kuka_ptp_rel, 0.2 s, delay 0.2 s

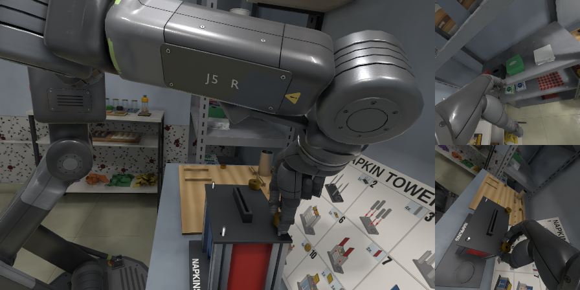R joints 40 99 -52 62 138 -85 -95, 280 -646 201, 0 0 -100, 56 83 -1, 18, tips 15 30 124, 23 63 125, 6 63 126, -10 43 56, -22 42 50. L joints -5 89 48 116 91 -95 25, 338 425 400, 0 0 -100, -100 0 0, 96, tips 15 12 123, 21 -106 124, 4 -106 125, -13 -107 122, -28 -104 102. Torso joints 337. Base. Camera 39 -859 399, 46 83 -30, 88 -46 9

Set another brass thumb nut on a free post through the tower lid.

R: PTP_REL {A1 -0.03, A2 -0.06, A3 -0.04, A4 -0.08, A5 0.01, A6 0.03, A7 -0.08}
R: GRIP(2.1)
